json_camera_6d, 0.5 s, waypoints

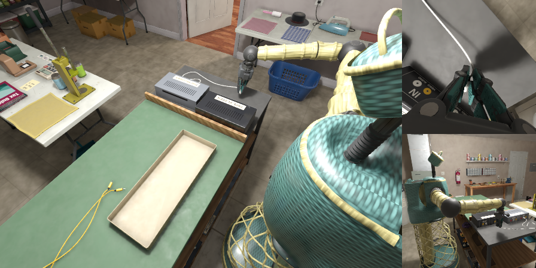R 251 -289 1324, -11 66 74, 99 13 3, 10. Base. Camera 919, 0 -63 -78
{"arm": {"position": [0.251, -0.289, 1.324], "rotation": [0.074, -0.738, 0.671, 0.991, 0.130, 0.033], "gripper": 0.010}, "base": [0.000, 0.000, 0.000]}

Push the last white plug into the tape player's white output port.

{"arm": {"position": [0.283, -0.229, 1.292], "rotation": [0.425, -0.263, 0.866, 0.869, 0.386, -0.309], "gripper": 0.000}, "base": [0.000, 0.000, -0.001]}
